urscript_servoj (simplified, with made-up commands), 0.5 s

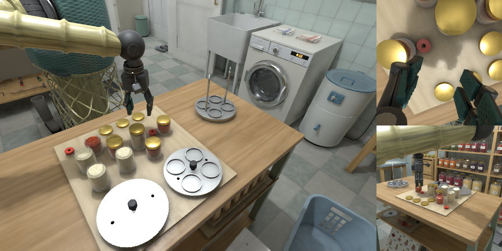R joints 112 49 63 113 99 75 -63, 683 -210 113, 0 0 -100, -84 -54 0, 60. Torso joints 630. Base. Camera 1171 -624 565, -41 64 -65, 82 57 3
servoj([1.9578, 0.8554, 1.0981, 1.9769, 1.7329, 1.3151, -1.1013])
rq_move(118)
set_torso([0.630])
set_base([0.000, 0.000, 0.0000])

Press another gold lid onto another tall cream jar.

servoj([1.9069, 0.8334, 1.0625, 2.1251, 1.6384, 1.2422, -0.6765])
set_torso([0.629])
set_base([0.000, 0.000, -0.0001])
